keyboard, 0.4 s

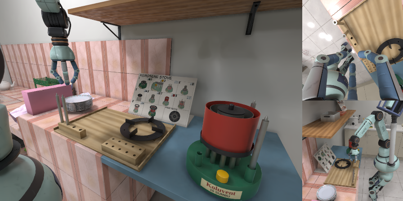R -377 125 636, 0 100 0, 100 0 -1, 33, tips 0 -25 147, 21 12 146, -22 12 146. Base. Camera 406, 0 32 95, 100 -1 0

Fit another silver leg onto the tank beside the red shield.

> a42 f19 w19 q5
